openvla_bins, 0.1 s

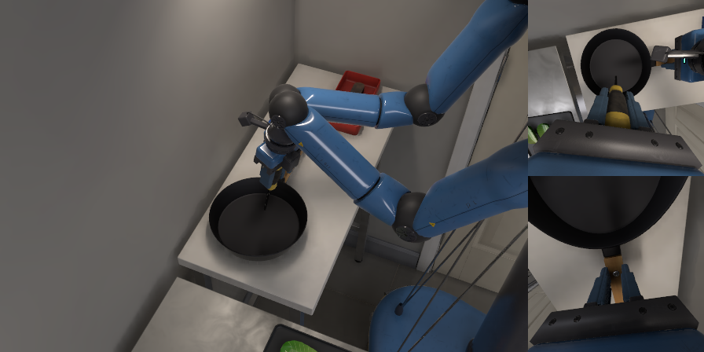R 53 -29 1614, 2 65 76, -91 -31 28, 22. L 18 1 1379, -13 56 82, 70 -54 48, 30. Camera 1279, -2 -64 -77

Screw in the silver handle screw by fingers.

128 126 127 126 126 128 152 130 123 132 126 130 129 54
